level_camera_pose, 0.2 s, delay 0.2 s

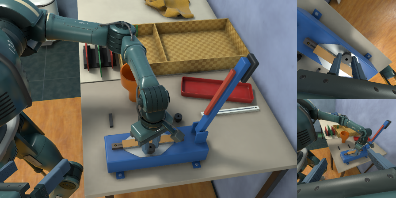R -182 488 274, 32 39 87, 91 -38 -17, 110. L 36 750 500, 0 100 0, -81 0 -59, 27. Base. Camera 847, 3 74 68, 100 -4 0
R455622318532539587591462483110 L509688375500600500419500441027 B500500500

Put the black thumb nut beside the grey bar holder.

L509687375500600499495499400017
